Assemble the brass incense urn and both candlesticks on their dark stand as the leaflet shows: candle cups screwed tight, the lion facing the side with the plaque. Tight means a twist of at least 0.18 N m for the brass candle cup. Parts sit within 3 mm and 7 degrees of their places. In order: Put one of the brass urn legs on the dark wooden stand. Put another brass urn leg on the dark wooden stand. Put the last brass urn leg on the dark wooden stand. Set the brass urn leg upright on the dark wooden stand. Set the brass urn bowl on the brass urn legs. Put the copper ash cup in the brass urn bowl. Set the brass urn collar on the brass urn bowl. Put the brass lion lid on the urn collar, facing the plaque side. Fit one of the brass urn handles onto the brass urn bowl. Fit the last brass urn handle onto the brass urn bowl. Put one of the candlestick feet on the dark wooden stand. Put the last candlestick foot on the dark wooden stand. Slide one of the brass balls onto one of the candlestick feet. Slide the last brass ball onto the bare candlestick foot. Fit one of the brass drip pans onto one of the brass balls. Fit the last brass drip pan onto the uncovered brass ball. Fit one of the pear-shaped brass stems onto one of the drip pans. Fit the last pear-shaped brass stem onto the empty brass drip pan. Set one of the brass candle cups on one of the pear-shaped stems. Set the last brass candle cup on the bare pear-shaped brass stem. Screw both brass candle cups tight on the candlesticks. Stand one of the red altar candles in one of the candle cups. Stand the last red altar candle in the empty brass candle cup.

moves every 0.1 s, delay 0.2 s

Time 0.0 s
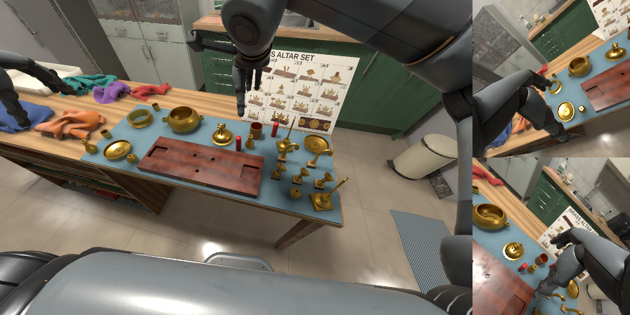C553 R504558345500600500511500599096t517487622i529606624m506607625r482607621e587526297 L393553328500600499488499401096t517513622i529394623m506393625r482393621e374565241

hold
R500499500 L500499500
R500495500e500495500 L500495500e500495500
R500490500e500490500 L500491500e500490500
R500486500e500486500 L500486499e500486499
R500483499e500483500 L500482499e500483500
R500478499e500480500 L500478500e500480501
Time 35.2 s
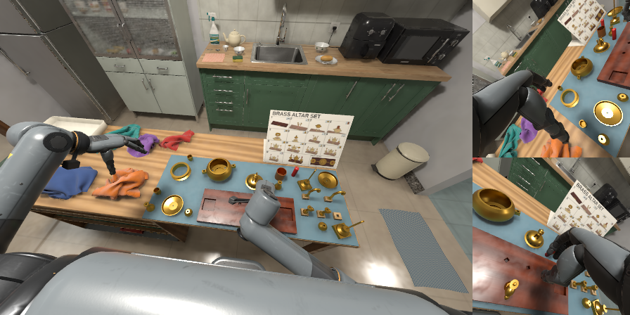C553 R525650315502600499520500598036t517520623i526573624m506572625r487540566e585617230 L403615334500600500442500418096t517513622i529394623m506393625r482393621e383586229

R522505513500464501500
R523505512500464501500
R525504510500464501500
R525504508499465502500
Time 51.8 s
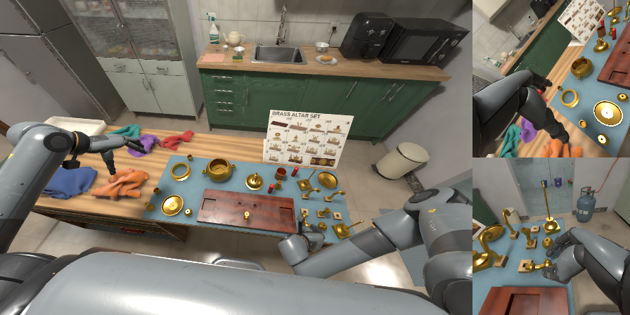C553 R577679293514573566593514465012t517526624i525566625m506544575r487540567e606581275 L403615334500600500442500418096t517513622i529394623m506393625r482393621e383587229

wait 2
R501502502
R501505505
R502509509
R502512511
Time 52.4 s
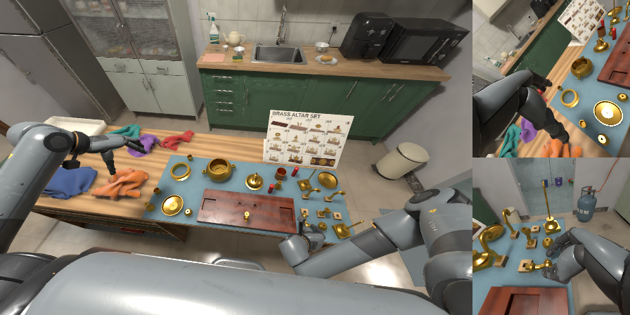C553 R577680294514573566592514465012t517526624i525566625m506544575r487540567e606582275 L403615334500600500442500418096t517513622i529394623m506393625r482393621e383587229

R502512511500501501500
R502510509
R502507507
R501505504t500504500i500498500
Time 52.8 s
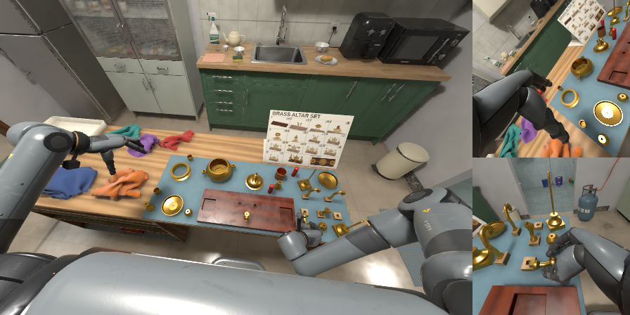C553 R578684298514573566592515464012t517526624i525566625m506544575r487540567e604583276 L403615334500600500442500418096t517513622i529394623m506393625r482393621e383587229

Rt500507500i500496500
Ri500496500
R500500500t500506500i500496500
Rt500500499i500496500
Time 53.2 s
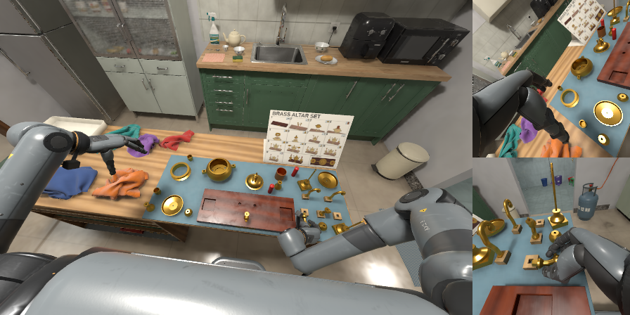C553 R578686300514573566592515464007t517531624i525564625m506544575r487540567e603584276 L403615334500600500442500418096t517513622i529394623m506393625r482393621e383587229

Rt500499500i500495500
Rt500498500i500495500
Rt500501500i500499500
Rt501510497i500492496m500500499r500500498
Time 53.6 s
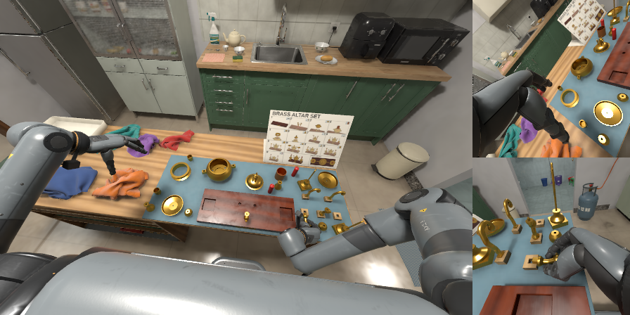C553 R578686300514574566592515464003t517532624i525559625m506544575r487540567e603584276 L403615334500600500442500418096t517513622i529394623m506393625r482393621e383587229

Rt502518494i499485493m500500497r500500497
Rt502522491i498480490
Rt503521492m500500497r500500497
Rm500500497r500500497
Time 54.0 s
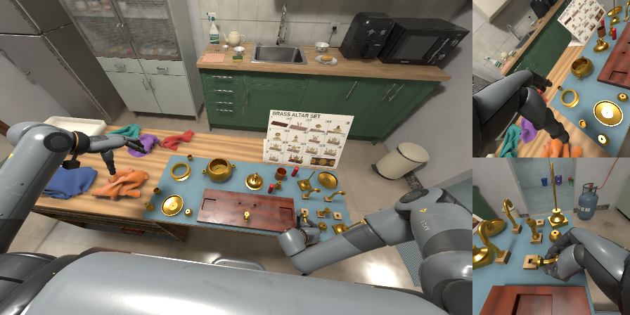C553 R578686300514574566592515464000t516535623i524557624m506544573r487540565e603584276 L403615334500600500442500418096t517513622i529394623m506393625r482393621e383587229

Rt506519493m500500497r500500497
R500499500m500500497r500500497
R500498500m500500497r500500497
R500497500
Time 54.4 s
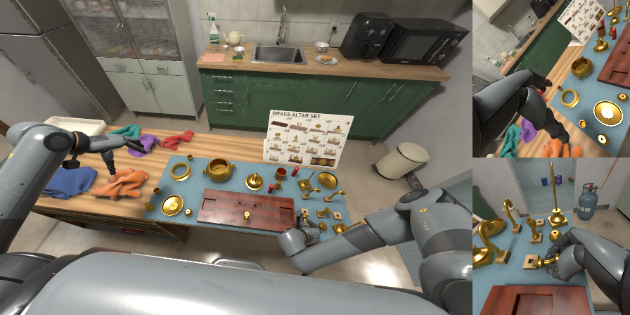C553 R578686300514574566592515464000t514536622i524556624m506544569r487540561e603584276 L403615334500600500442500418096t517513622i529394623m506393625r482393621e383587229

R500495500t507520493m500500497r500501498
R500493500
R500491500
R500489500i498480491m500501498r500501499
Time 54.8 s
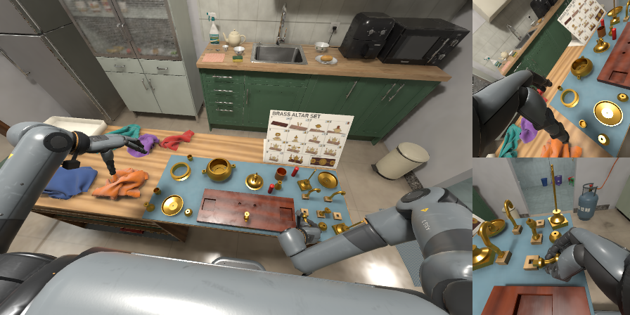C553 R578685300514574566592515464000t515536622i524557624m506544566r487541558e604583276 L403615334500600500442500418096t517513622i529394623m506393625r482393621e383587229

R500487500
R500485500
R501484500
R500486500
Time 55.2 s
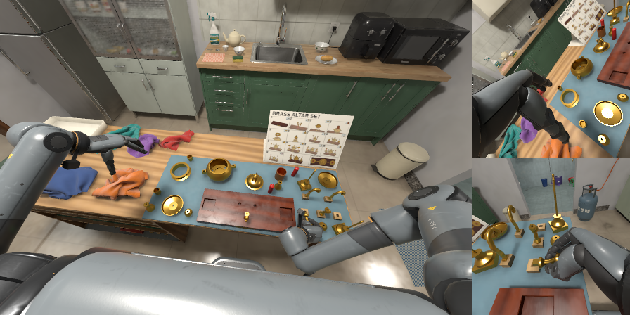C553 R578679300514574566592515464000t515536623i524557624m506545563r487542557e606579276 L403615334500600500442500418096t517513622i529394623m506393625r482393621e383587229

R500489500
R500493500
R500496500
hold
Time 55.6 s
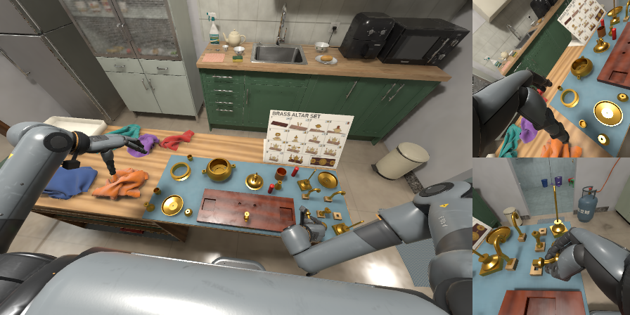C553 R578674300514574566592515464000t515536623i524556624m506545563r487542557e608576276 L403615334500600500442500418096t517513622i529394623m506393625r482393621e383587229

hold
Rt508520492r500501499
hold
hold
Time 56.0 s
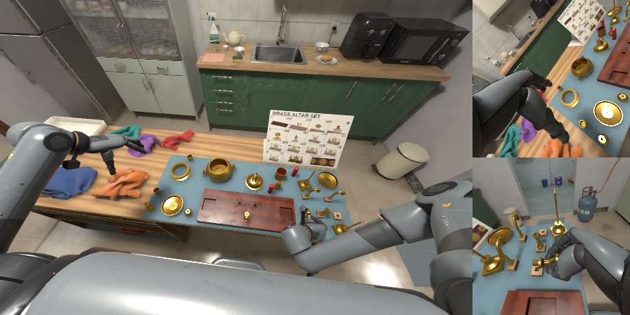C553 R578674300514574566592515464000t515536623i524557624m506545563r487542557e608576276 L403615334500600500442500418096t517513622i529394623m506393625r482393621e383587229

L509503500500501500500
L520507499500503500500
L534512499500505500500
L546516499500507500500
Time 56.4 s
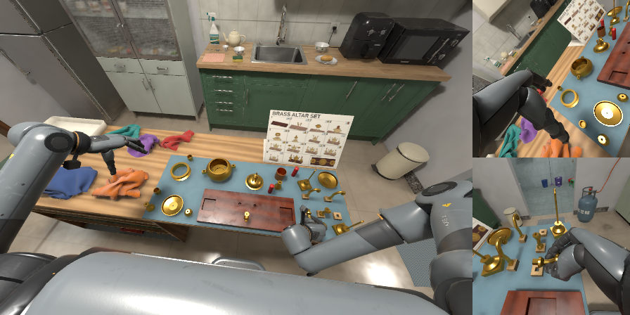C553 R578674300514573566592515464000t516536623i524557624m506545563r486543556e608576276 L406616334500600500441500419096t517513622i529394623m506393625r482393621e383587229

L553518499500508500500
L557519499500508500500
L558520499501508500500
L557520499501509500500
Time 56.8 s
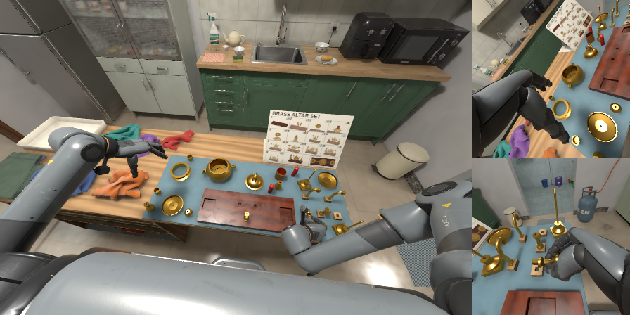C553 R578674300514574566592515464000t516536623i524557624m506545563r486543556e608576276 L426623333500600500433500426096t517513622i529394623m506393625r482393621e384589234

L557520499500509500500
L557520499500508500500
L558520499500508499500
L559520499501509499500e523524526
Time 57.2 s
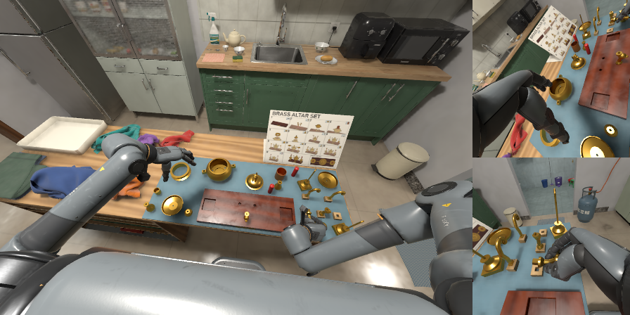C553 R578674300514574566592515464000t516536623i524557624m506545563r486543556e608576276 L455633332499600500423499436096t517513622i529394623m506393625r482393621e387595245

L558520498501509499500e527525526
L558520498500508499500e529523526
L558520499500508500500e532520526
L558520499500509500500e535518525
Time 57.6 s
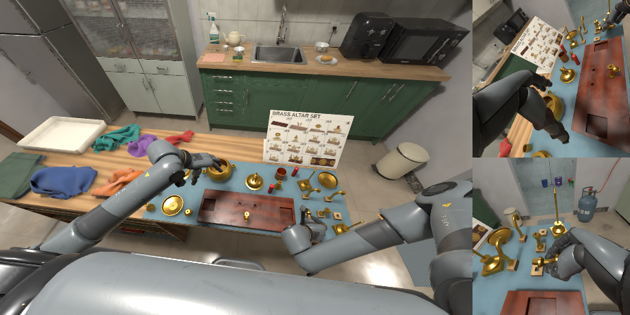C553 R578673300514574566592515464000t516536623i524557624m506545563r486543556e608576276 L477640331500600500416500446096t517513622i529394623m506393625r482393621e398605257

L557520499500509500500
L557520499501508499500
L558520498501508499500
L558520498500509499500
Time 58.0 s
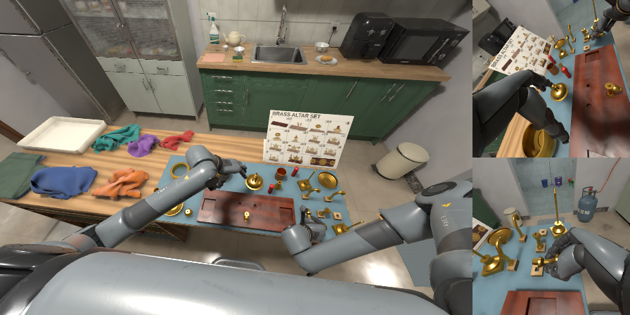C553 R578674300514574566592515464000t516536623i524557624m506545563r486543556e608576276 L502649331499600500410499457096t517513622i529394623m506393625r482393621e414612268

L556521499500509499500
L553523499500508500500
L544523499500507500500
L534522499500505499500
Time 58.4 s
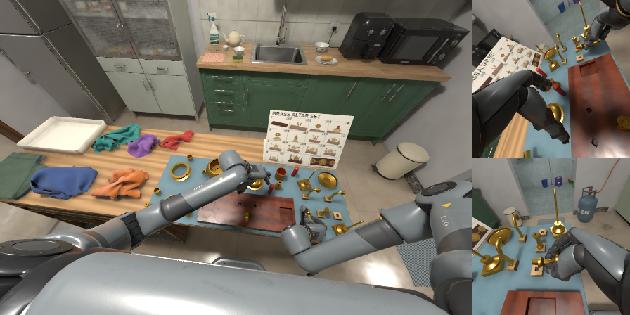C553 R578674300514574566592515464000t516536623i524557624m506545563r486543556e608576276 L527659330499600500405499470096t517513622i529394623m506393625r482393621e432614277

L521517500501503499500
L510511500501502499500
L503506500500501499500
hold
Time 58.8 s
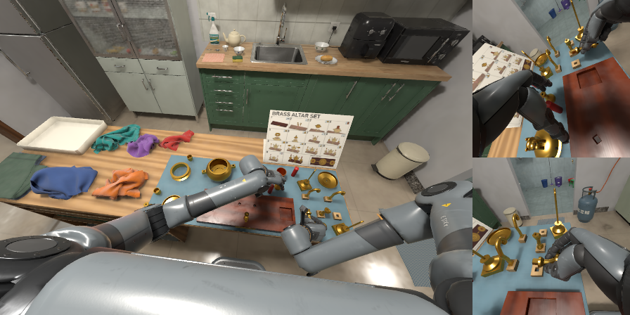C553 R578674300514574566592515464000t516536623i524557624m506545563r486543556e608576276 L540667329499600500403499477096t517513622i529394623m506393625r482393621e441614280

hold
hold
hold
L493494501500499500500
L484486502500497500500
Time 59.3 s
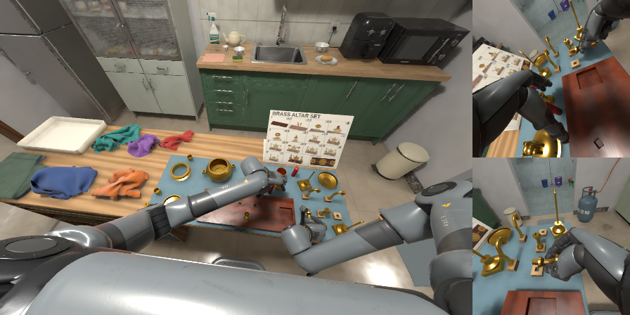C553 R578674300514574566592515464000t516536623i524557624m506545563r486543556e608576276 L541668329500600500403500477096t517513622i529394623m506393625r482393621e441614280

L472478503500495500500
L461472502500494500500
L453470503500493500500
L448472504500492500500
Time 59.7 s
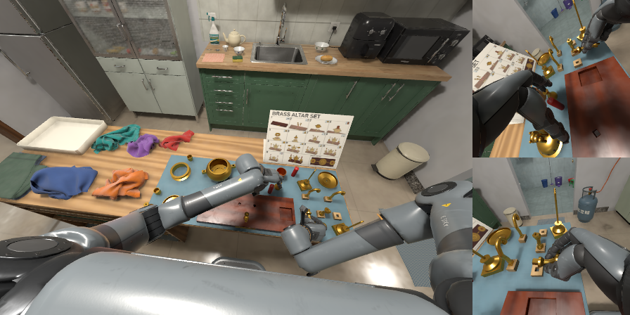C553 R578674300514574566592515464000t516536623i524557624m506545563r486543556e608576276 L532661330500600500404500472096t517513622i529394623m506393625r482393621e431614277

L445477505499492500500
L443481505499493501500e463493481
L442485505499493501500
L441488505500492500500
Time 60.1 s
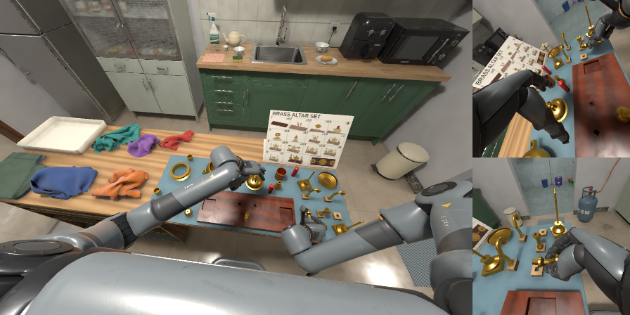C553 R578674300514574566592515464000t516536623i524557624m506545563r486543556e608576276 L506648333500600501408500460096t517513622i529394623m506393625r482393621e414611270

L440490506500492500500
L440491505499492501500
L441491505499492501500
L444492505500493500500
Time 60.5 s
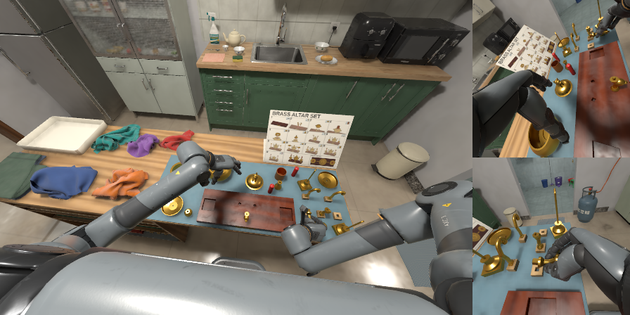C553 R578674300514573566592515464000t516536623i524557624m506545563r486543556e608576276 L484644335501600501413501450096t517513622i529394623m506393625r482393621e399605260

L450493505500494500500
L459494503500495501500
L472496502500496501500
L484497502
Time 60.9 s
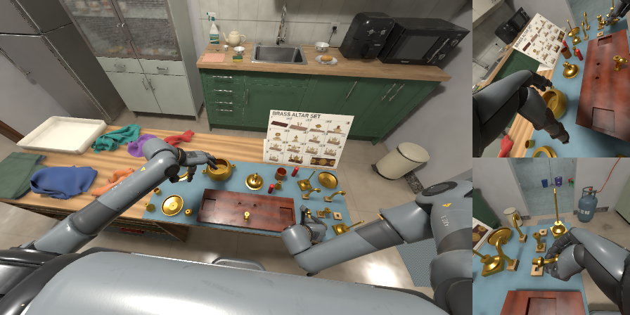C553 R578674300514573566592515464000t516536623i524557624m506545563r486543556e608576276 L460641337500600500419501442096t517513622i529394623m506393625r482393621e389596251

L493499501
hold
L500500500500499500500
hold
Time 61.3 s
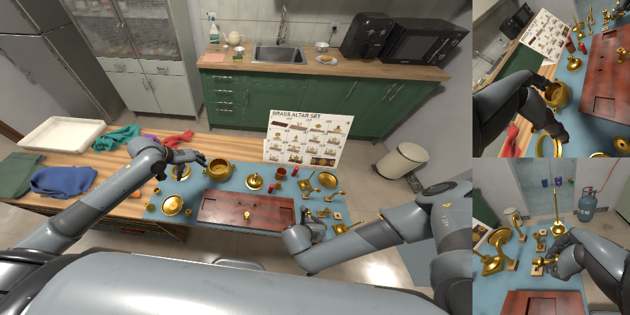C553 R578674300514574566592515464000t516536623i524557624m506545563r486543556e608576276 L454640338500600500420500440096t517513622i529394623m506393625r482393621e387595249

hold
R499492500497504500500
R499483500495510501500
R499471502492519503500
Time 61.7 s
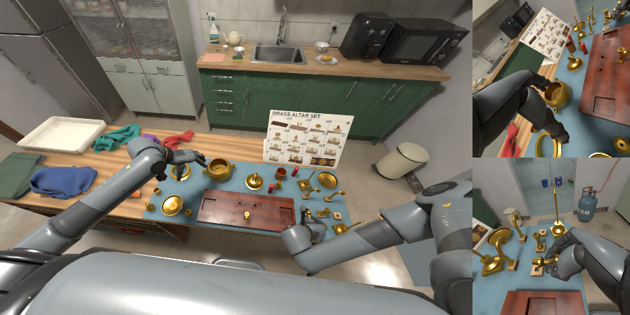C553 R578672300516575565591514461000t516536623i524557624m506545563r486543556e608575276 L454640338500600500421500439096t517513622i529394623m506393625r482393621e387595249

R499461504489525504500
R498455504487529506500
R498452504487531508500
R499451503488532510500
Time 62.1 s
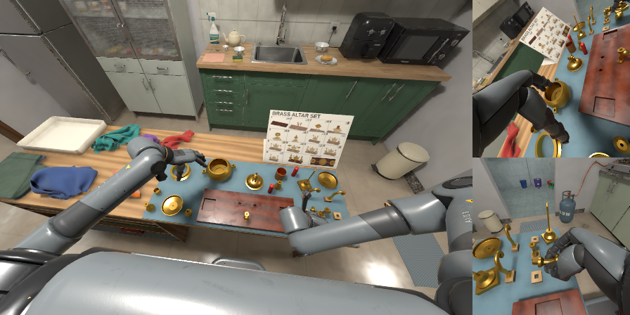C553 R578657300529585545572512431000t517536623i524557624m506545563r486543556e613566275 L454640338500600500421500439096t517513622i529394623m506393625r482393621e387595249

R500451503489532511500
R498452504490531512500
R495453505492531513500
R488457507493532514500
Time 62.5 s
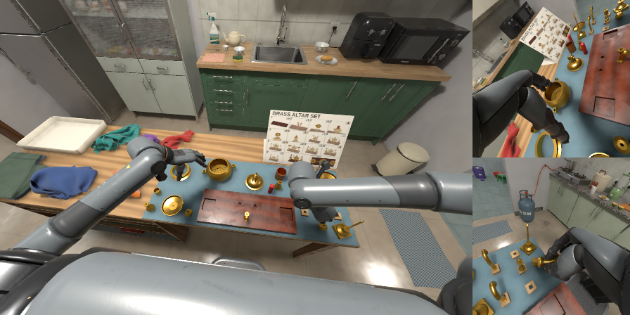C553 R578639300530594519536508407000t517536623i524557624m506545563r486543556e618552271 L454640338500600500421500439096t517513622i529394623m506393625r482393621e387595249

R480463509495532515500e503481494
R472474510497532515500e502487496 Le502503500
R465486511498532516500e501496497
R460497512500532516500e502502496
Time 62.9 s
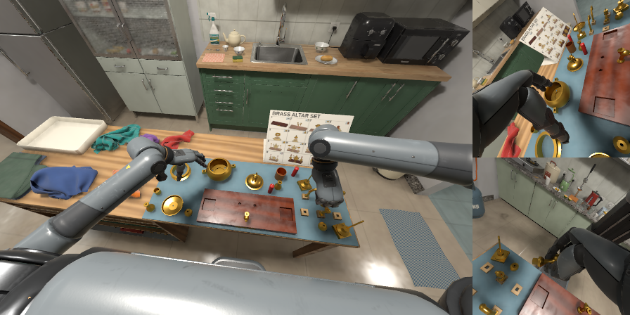C553 R569622303510599500483502401000t517536623i524557624m506545563r486543556e620544268 L454640338500600500421500439096t517513622i529394623m506393625r482393621e388596249

R458505512503532516500e503505495
R458511511505532515500e505505490
R458513510506532515500
R458514509508532514500
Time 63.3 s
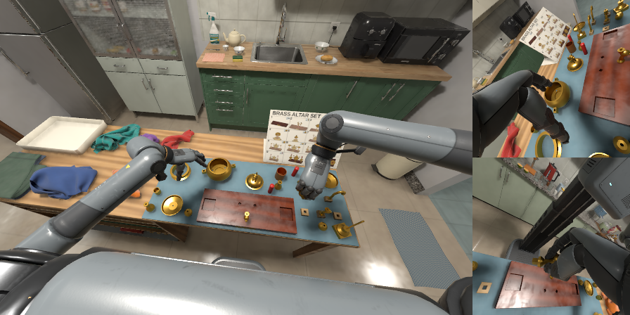C553 R553622307490599502445496416000t517536623i524557624m506545563r486543556e621546265 L454640338500600500421500439096t517513622i529394623m506393625r482393621e388596249

R459515510510532513500
R461514508511529511500
R465512507511526508500e501503496
R471510506510522507500e499501502 Le500499500
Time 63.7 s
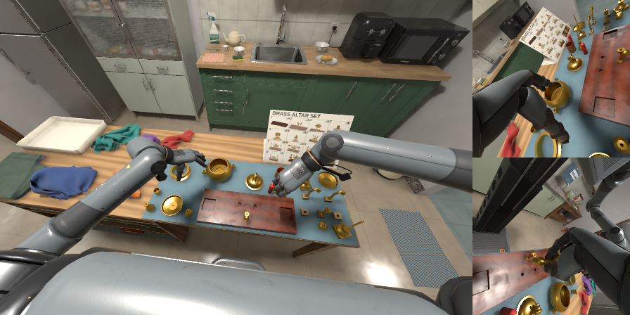C553 R532629313477594525412491453000t517536623i524557624m506545563r486543556e623549261 L454640338500600500421500439096t517513622i529394623m506393625r482393621e388596249

R478506504508516506500e499504501
R484505503506511504500e500512499
R485505501505509504500e499524496
R484505499505509504500e501535488
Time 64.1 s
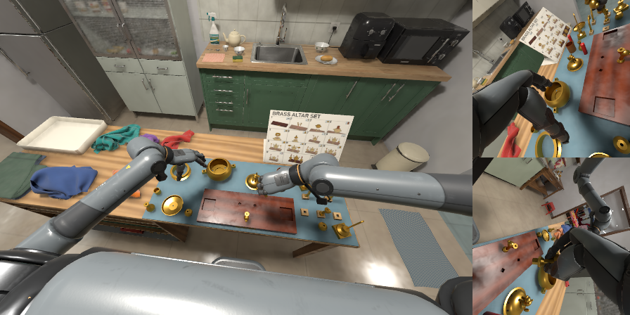C553 R524633316479589540404489474000t517536623i524557624m506545563r486543556e623552262 L454640338500600500421500439096t517513622i529394623m506393625r482393621e388596249

R485505500505509503500
R486506501505510502500
R483511502507513502500e489560474
R478517503510518502500e478573467
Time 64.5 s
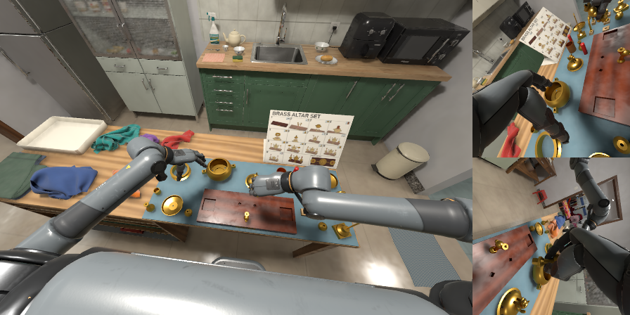C553 R516635317482585549402486489000t517536623i524557624m506545563r486543556e622569256 L454640338500600500421500439096t517513622i529394623m506393625r482393621e388596249

R476521504511521503500e464580458
R477526504513524502500e446583442
R479533503515527500500e424578425
R484534500514526499500e416557422
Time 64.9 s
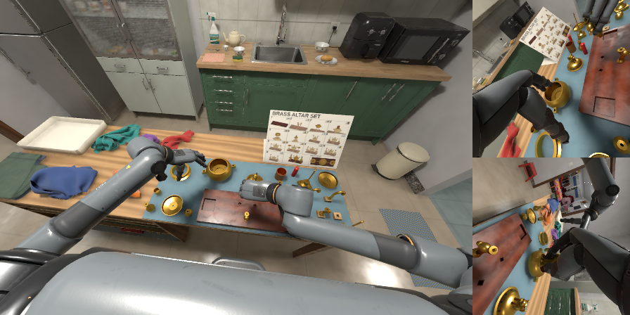C553 R507644319497577564403483516000t517536623i524557624m506545563r486543556e607602239 L454640338500600500421500439096t517513622i529394623m506393625r482393621e388596249

R490531498511523498500e420533432
R494529498510520497500e426517447
R496532499509518496500e443508469
R495536498508519496500e464506496
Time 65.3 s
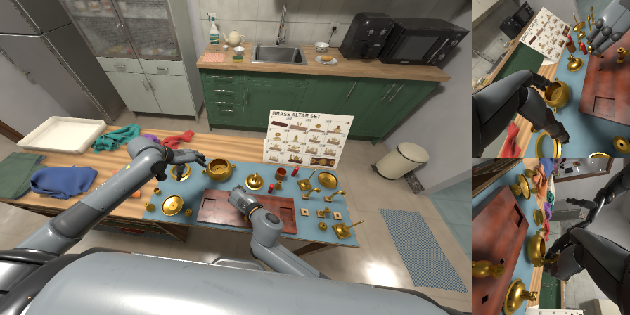C553 R505657321524564573413480546000t517536623i524557624m506545563r486543556e574619211 L454640338500600500421500439096t517513622i529394623m506393625r482393621e388596249

R496533499508518497500e478506512
R497522500506511498500
R498512500503505499500
R499505499501502499500
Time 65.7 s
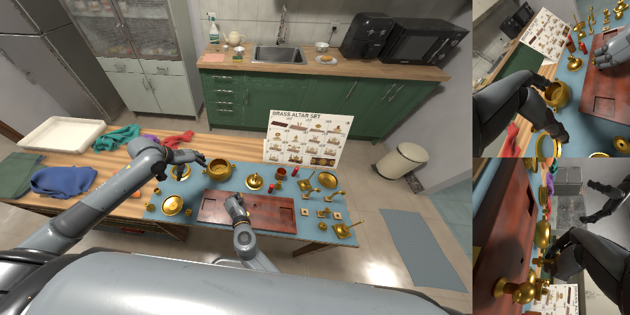C553 R504670320544555571426478563000t517536623i524557624m506545563r486543556e562621213 L454640338500600500421500439096t517513622i529394623m506393625r482393621e388596249

hold
hold
hold
hold
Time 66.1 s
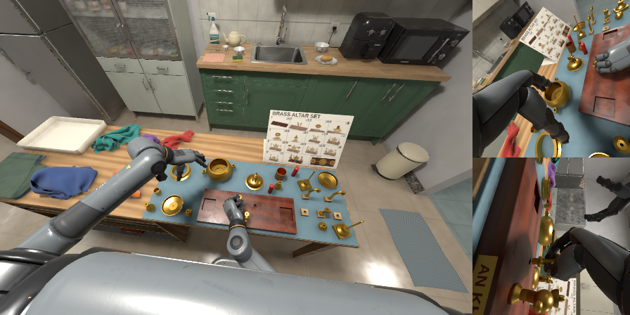C553 R503672320546554571427478564000t517536623i524557624m506545563r486543556e561621214 L454640338500600500421500439096t517513622i529394623m506393625r482393621e388596249

R500500499
R501502498501499500500
R501504497502498499500
R501503500
R501501503
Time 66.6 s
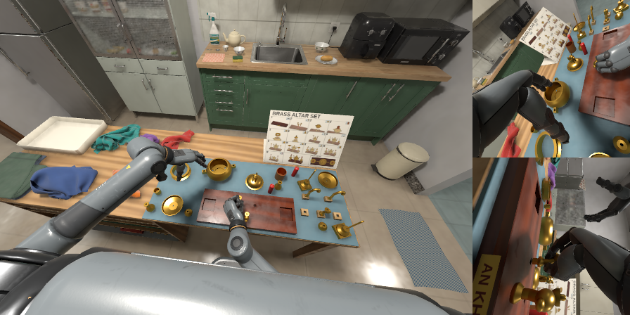C553 R504673319545552572425478563000t517536623i524557624m506545563r486543556e563621214 L454640338500600500421500439096t517513622i529394623m506393625r482393621e388596249

R500500504
R500500502
R500501501
R500503500
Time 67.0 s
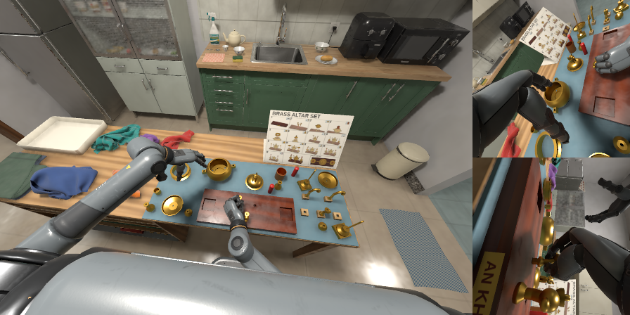C553 R504673321545552572425478563000t517536623i524557624m506545563r486543556e563622215 L454640338500600500421500439096t517513622i529394623m506393625r482393621e388596249

R500504499
R500505499
R500503500
R500503500
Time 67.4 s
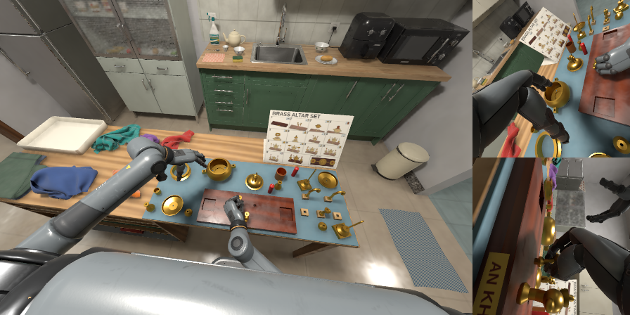C553 R504675321545552573425478563000t517536623i524557624m506545563r486543556e563622216 L454640338500600500421500439096t517513622i529394623m506393625r482393621e388596249

R500504500
R500504500
hold
hold
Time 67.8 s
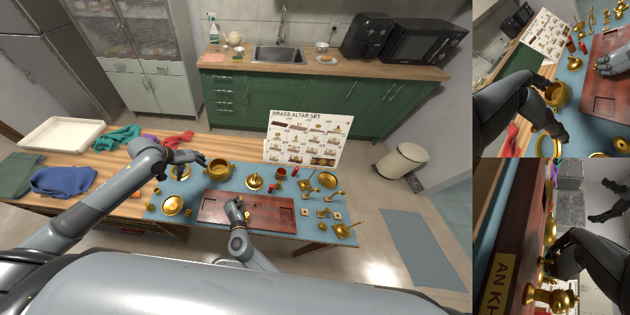C553 R504676321545552573425478563000t517536623i524557624m506545563r486543556e563622217 L454640338500600500421500439096t517513622i529394623m506393625r482393621e388596249

R500501500t505516494i499484493
R500501500500501500500t502505498i500495498
Rt500499500i500501500
R500500501500500500500t500499500
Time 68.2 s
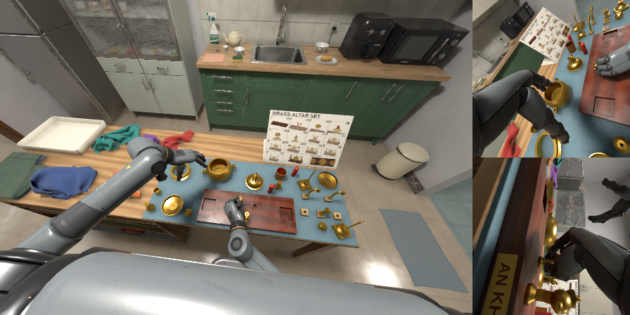C553 R504676321545552572426478563000t517535623i524557624m506545563r486543556e563622217 L454640338500600500421500439096t517513622i529394623m506393625r482393621e388596249

R500496501t500499500i500502500
R500491501t500499500i500502500
R498483501499500501500t501495500i501506500m500500502r500499502
R497475501499501501500t501488500i501514500m500499506r500499505
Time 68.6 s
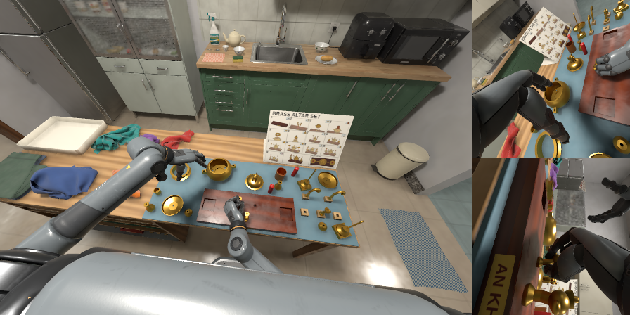C553 R504675321545552572426478563004t516532623i525559624m506545563r486543556e563622216 L454640338500600500421500439096t517513622i529394623m506393625r482393621e388596249

R498472501498502501500t501487500i501515500m500498507r500499505
R500475500497503502500t500492500i501509500m500499507r500499505e491498486
R502481500498504502500t500498500i500501500m500500505r500499505e496499493
R503488500498503501500t500501500m500501504r500499504e500499498
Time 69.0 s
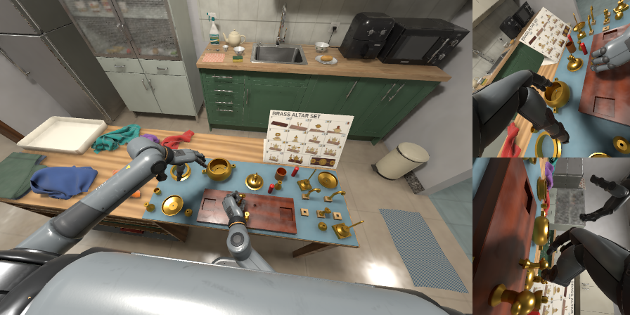C553 R503664321546556569428478565023t517519623i526574624m506543571r487542562e559621211 L454640338500600500421500439096t517513622i529394623m506393625r482393621e388596249

Rr500499503e501500499
R501499500
hold
Rr500500501
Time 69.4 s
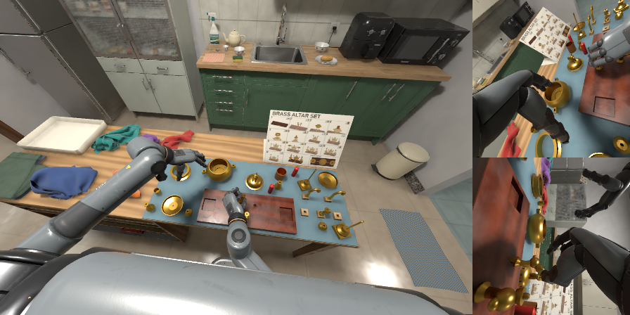C553 R504661321547557567430479568021t517520623i526572624m506544575r487540566e559621210 L454640338500600500421500439096t517513622i529394623m506393625r482393621e388596249

hold
Rt500497501i500505502m500500505
Rt499487502i501512502m500502520
Rt500476501i502525501m500523541
Rt500474498i502525498m500555543
Rt501480496m500553527
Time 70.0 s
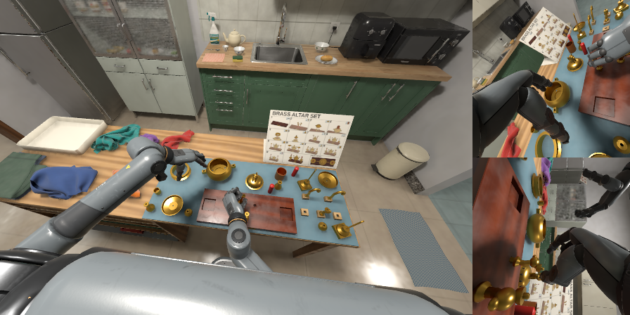C553 R504661321547557567430479568043t516507625i527586627m506547598r487540567e559621210 L454640338500600500421500439096t517513622i529394623m506393625r482393621e388596249

Ri501509497m500539507
Rm500518500
hold
hold
